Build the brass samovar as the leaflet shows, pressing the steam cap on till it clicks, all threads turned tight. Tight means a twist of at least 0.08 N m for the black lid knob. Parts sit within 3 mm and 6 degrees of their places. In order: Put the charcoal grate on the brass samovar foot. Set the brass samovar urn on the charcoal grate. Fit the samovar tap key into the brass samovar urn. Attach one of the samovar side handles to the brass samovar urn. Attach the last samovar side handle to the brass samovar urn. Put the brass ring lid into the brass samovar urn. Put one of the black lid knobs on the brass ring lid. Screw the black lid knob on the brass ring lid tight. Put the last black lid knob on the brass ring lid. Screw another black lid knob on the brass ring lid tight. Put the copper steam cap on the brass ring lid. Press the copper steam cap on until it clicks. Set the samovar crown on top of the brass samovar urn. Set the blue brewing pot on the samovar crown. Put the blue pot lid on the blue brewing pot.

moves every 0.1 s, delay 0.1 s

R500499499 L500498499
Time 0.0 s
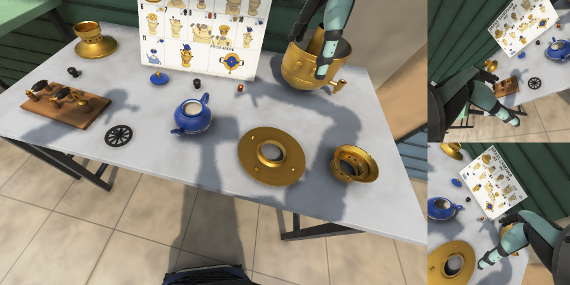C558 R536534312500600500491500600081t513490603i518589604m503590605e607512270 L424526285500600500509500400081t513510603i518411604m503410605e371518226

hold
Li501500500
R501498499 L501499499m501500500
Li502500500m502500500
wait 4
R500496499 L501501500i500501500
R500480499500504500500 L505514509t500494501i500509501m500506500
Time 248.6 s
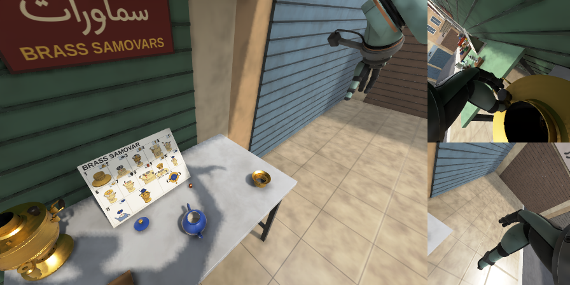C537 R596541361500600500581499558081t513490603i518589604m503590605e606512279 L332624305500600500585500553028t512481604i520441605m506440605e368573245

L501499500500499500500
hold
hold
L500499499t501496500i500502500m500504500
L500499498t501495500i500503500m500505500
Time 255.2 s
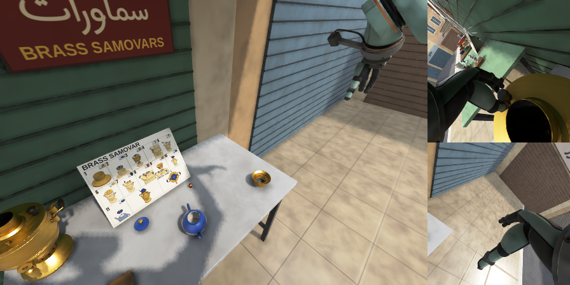C537 R596541361500600500581499558081t513490603i518589604m503590605e606512279 L332624304500600500585500553028t513481605i520440605m506440606e367572244

hold
hold
Lt500499500i500501500m500501500
Lt500494500i500505500m500506500
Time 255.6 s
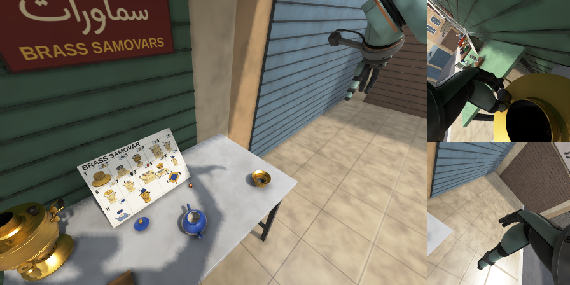C537 R596541361500600500581499558081t513490603i518589604m503590605e606512279 L332624304500600500585500553028t513481605i520440605m506440606e367572244

hold
Lt500495500i500505500m500506500
Lt500500499i500505500m500501499
Lt500497499i499501500m500503499
Lt501490498i499503499m500505498
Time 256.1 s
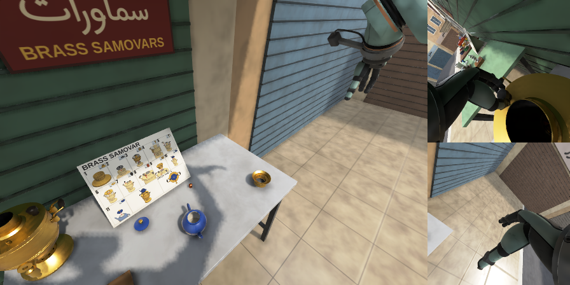C537 R596541361500600500581499558081t513490603i518589604m503590605e606512279 L332624304500600500585500553021t513478605i521445606m506444606e367572244

Lt501484496i499505498m499508497
Lt501487497m499507498
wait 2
L500498499500514500500
L500498499500536500500
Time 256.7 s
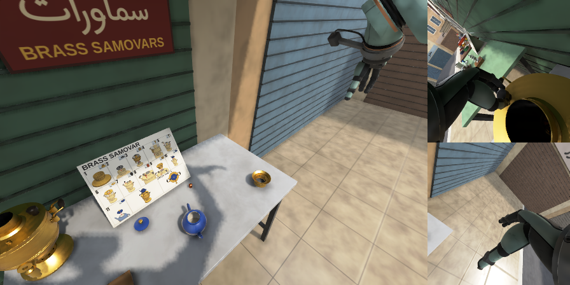C537 R596541361500600500581499558081t513490603i518589604m503590605e606512279 L332624304500600500586500551018t513476605i520446605m505445606e367572244

L501499498501549500500t500487496
L501498497501554500500t500485496i499506499m500507497
L501498498500554500500t500484495i499507498m500508497
L501499499500554500500
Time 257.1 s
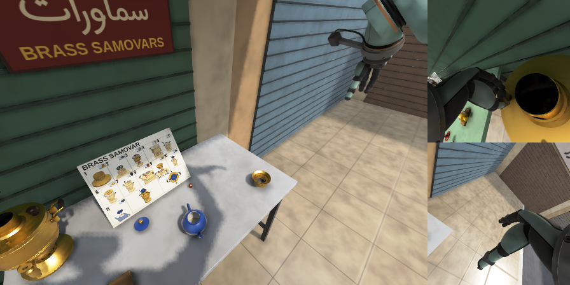C537 R596541361500600500581499558081t513490603i518589604m503590605e606512279 L332624304500600500598500480018t513476605i520445605m505445606e364565228

L501499499500553499500t500484495
L501499499500550499500
L500498499501547500500e500500490
L499498499501545500500e502526490
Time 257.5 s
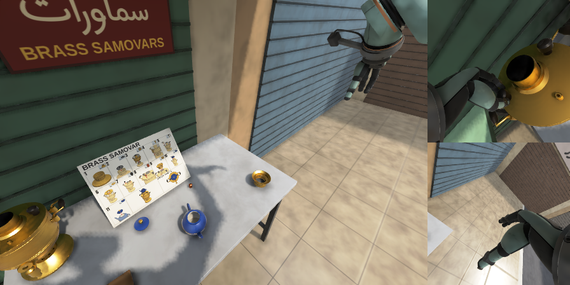C537 R596541361500600500581499558081t513490603i518589604m503590605e606512280 L333625304500600498556498417018t513476604i520446605m505445606e363556219

L498498499501545500500
L499498499501548500500
L501498499501550500500
L503498500501534500500
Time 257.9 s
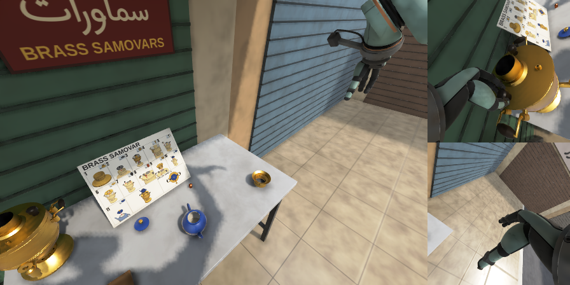C537 R596541361500600500581499558081t513490603i518589604m503590605e607512280 L332625304500600499489500401018t513476604i521446605m505445606e365570219

L503498500500513500500
Lt499487496i499506498
Lt499489497i499505499m500506498
hold
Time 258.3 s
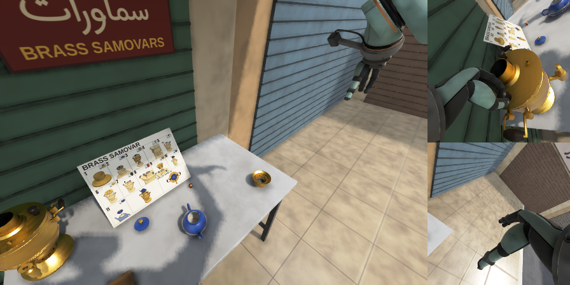C537 R596541361500600500581499558081t513490603i518589604m503590605e607512279 L332625304501600500468500405018t513476604i520446605m505445606e365574225

hold
hold
L500497498
hold
hold
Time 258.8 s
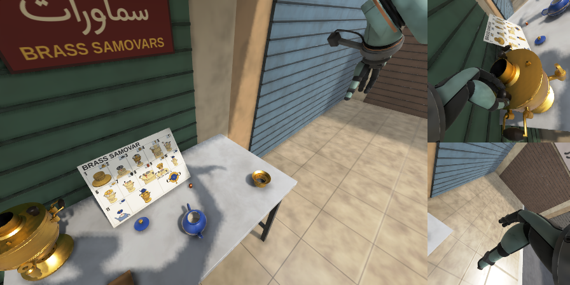C537 R596541361500600500581499558081t513490603i518589604m503590605e607512279 L332624304500600500468500405018t512476605i520446605m505445606e365574225

hold
Lt500494498i499503499m500504498
Lt500499500i500501500m500501500
Lt500501500i500499500m500499500
Lt500501500i500498500m500498500
Lt500502500i500498500m500498500
Lt500503500i500497500m500497500
Lt500504500i500496500m500496500
Li500497500
Li500499500m500499499
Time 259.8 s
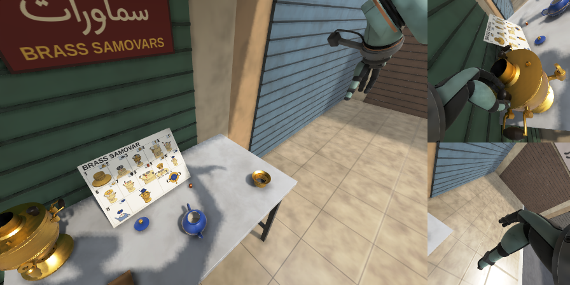C537 R596541361500600500581499558081t513490603i518589604m503590605e606512279 L332624304500600500468500405028t512481605i521440606m505439606e365574225

hold
L501498499500490500500t501500500
L500498499500468501500m501501500
L500498498500454501500
L503497499501453500500e496459485
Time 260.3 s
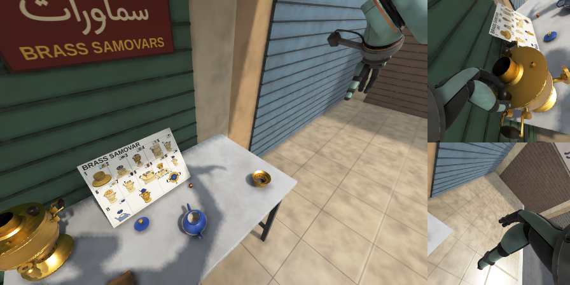C537 R596541361501600500581499558081t513490603i518589604m503590605e607512279 L332625304500600499490499400029t513482605i521440606m505439605e365571220

L504498500501455500500
L503499500501455500500
L501498500501455500500
L499497500501452500500
